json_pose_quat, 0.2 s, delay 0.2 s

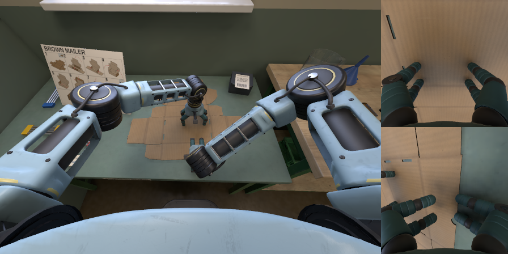R 346 -28 8, 46 1 -89, -89 -3 -46, 29, tips 19 -21 109, 19 25 112, -19 25 112, -19 -21 109. L 518 -17 17, 4 0 -100, -2 100 0, 85, tips 18 50 131, 19 -51 131, -19 -50 131, -19 50 131. Base. Head 0 57. Camera 117 0 577, 54 0 -84, 0 -100 0
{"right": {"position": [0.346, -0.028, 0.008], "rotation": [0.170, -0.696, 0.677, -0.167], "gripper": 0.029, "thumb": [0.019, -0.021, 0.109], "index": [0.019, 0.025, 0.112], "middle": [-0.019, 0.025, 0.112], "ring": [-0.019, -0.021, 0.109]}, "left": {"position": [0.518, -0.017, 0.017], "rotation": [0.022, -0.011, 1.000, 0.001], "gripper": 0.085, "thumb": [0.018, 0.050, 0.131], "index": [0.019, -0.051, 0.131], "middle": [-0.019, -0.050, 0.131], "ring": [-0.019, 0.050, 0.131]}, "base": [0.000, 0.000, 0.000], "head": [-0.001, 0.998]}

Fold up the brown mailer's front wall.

{"right": {"position": [0.356, -0.028, 0.011], "rotation": [0.173, -0.695, 0.677, -0.170], "gripper": 0.015, "thumb": [0.019, -0.020, 0.109], "index": [0.019, 0.015, 0.108], "middle": [-0.019, 0.015, 0.108]}, "left": {"position": [0.516, -0.017, 0.004], "rotation": [0.025, -0.012, 1.000, 0.000], "gripper": 0.071, "thumb": [0.020, 0.042, 0.132], "index": [0.019, -0.038, 0.133], "ring": [-0.019, 0.050, 0.132]}, "head": [0.000, 0.998]}
